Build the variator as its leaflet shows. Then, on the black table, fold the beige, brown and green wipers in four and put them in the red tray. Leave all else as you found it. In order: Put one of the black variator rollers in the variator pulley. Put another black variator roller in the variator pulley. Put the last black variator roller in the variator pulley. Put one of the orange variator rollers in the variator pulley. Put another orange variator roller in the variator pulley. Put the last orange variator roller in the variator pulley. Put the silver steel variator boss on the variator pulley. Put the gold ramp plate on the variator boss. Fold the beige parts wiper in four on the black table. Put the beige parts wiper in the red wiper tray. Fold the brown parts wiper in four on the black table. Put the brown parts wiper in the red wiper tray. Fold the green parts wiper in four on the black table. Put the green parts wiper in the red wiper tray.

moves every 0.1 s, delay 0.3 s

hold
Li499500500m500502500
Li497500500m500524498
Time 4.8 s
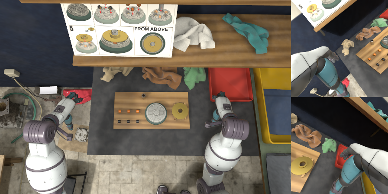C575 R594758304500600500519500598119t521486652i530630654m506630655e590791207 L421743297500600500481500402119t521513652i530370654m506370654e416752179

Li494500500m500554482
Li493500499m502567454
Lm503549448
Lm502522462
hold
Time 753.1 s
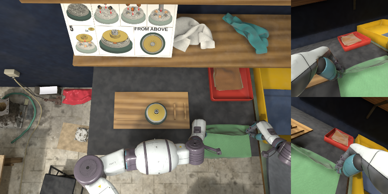C575 R647780277486599501499499600000t520554653i532563655m506565653e739684182 L582780279534594501500501400000t520451654i531440654m505440654e449724231

R499507472509498497500e508514477 L501508475511505507500e504513498
R499507474509498498500e507515478 L501506477512505506500e506513497
R499508476509499498500e506517478 L501508477511505506500e505514497
R499508478509499498500e505516480 L500508479511505505500e503513496
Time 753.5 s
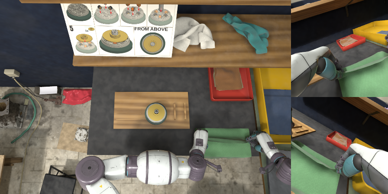C575 R647782265490599513497486599000t520553653i532563655m506565653e743691172 L581782269526595514493516402000t520451654i531440654m505440654e450728230

R499508480509499498500e504515482 L500508480512505504500e501512494
R499509481509499498500 L499509481512506503500
R500509482509500498500 L500509482512506503500
R499510483509500499500 L499510483512506503500
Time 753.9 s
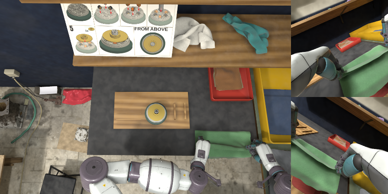C575 R647784256493596526495474596000t520553653i532563655m506565653e746697163 L582784260520594528485531406000t520451654i531440654m505439654e451733229

R500510485508499499500 L499510485512506502500
R500508489507499499500 L499508489510506502500
R500506492505500499500 L499507492507504502500
R500504496504500500500 L500504495504503501500
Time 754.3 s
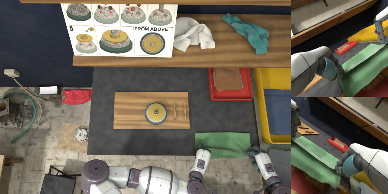C575 R646788249495593538494462592000t520553653i532563655m506564653e747703157 L581788253519589542476545414000t520451654i531440654m505439654e451738225

R500503498502500500500 L500504497502502500500
hold
hold
hold
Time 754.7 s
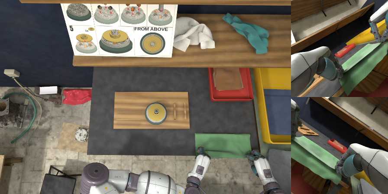C575 R646790246496589545493455589000t520553653i532563655m506564653e747707154 L581790250520584550470554421000t520451654i531440654m505439654e450740222

R500501498 L500500497501501500500
R500502496 L499501494501502500500e497498499
R500503494501501500500 L499503490501504499500e495497497
R500503493e500502499 L499504489502506499500
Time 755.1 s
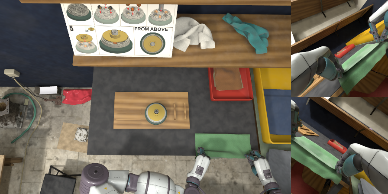C575 R646790246496589545492454589000t520553653i532563655m506564653e747707154 L581790250520584550469554422000t520451654i531440654m505439654e449740221

R500504493501501500500e500501500 L499505489502506499500
R500504494501501500500 L499505490502506499500
R500505494 L499505492501505499500
R501504496 L500504493501504499500
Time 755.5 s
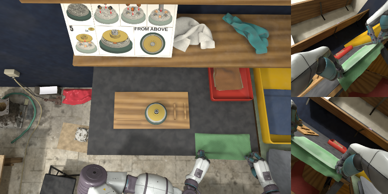C575 R646791243496589546493454588000t520553653i532563655m506564653e747708153 L581791246524582551465557425000t519451654i531440654m505439654e447740220

R501504497 L500503495501503500500
L499503496501502500500
R500502499
hold
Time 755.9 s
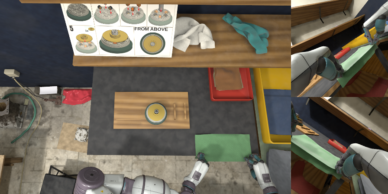C575 R646793241496588547494453588000t520553653i532563655m506564653e747709153 L581793243528581551461558429000t519451654i531440654m505439654e445739217

R500500500t503514495i497490496m500498499 L500500500t504482493i498507497m501503497
R500498500t502505498i498497498m500499500 L500499500t503489497i498501499m501500499
R500498499t501495500i499506500m500504501 L500499499t502499499i499491502m500494500
R501498498t502497500i499505500m500501501 L499499498t502497499i500496500m500497500
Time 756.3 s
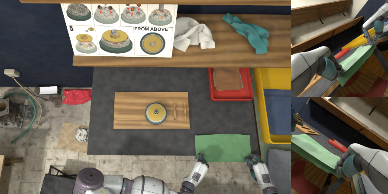C575 R646794241496588547494453588000t520553653i532563655m506564653e747710152 L581794242529581551460559430000t519451654i531440654m505439654e444739217

R501499497t502494500i498505499m499505501 L498499498t504500499i500492500m500495500
R500499497m499502501 L498499498t504497499i500490501m500499500
R500499497t501494500i499504499m500505500 L499499498t504500499i500486500m500496500
R500499497t500498500i500502500m500502500 L499499497i500493498m500499500
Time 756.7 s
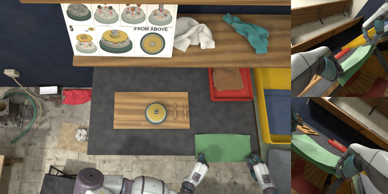C575 R647793241496588547494453588000t521550653i531568655m506567654e747709152 L581793242529581551460559430000t518452654i530438655m506435654e444739217

R500499497t500496501i500504501m500505500 Lt500505500i500498499m500496500
R500499497m500503500 L499499498i500503500
R500497499t500495500i500505500m500506500 L500498499t499507501i500499501m500494500
R500496499t500492500i500507500m500507500 L500496499t499508500i500495500m500492500
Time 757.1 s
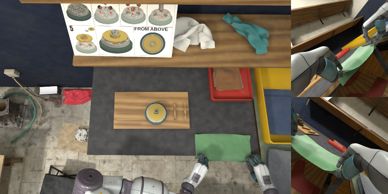C575 R647793239496588547494453588006t522545653i529572654m506571654e748709151 L580793241529581551460559430002t523451653i530426654m506431654e443739216

R500494500t500490500i500510500m500510500 L501494500501500499500t499510500i500491500m500490500
R500492499t500492500 L501492500t500510500i500490500m500490500
R500491499 L502492500502500499500
R500491499 L502491500e500498503
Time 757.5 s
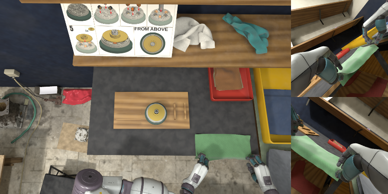C575 R647791239496588547494453588023t521536653i529580655m506580654e748708150 L580791240529581552460559430018t521461653i530422654m506422654e443738215

R500493500 L501493499501500499500t500502500e501497503
R500495500 L501494500
R500497500
R500498499 L501498500501500500500
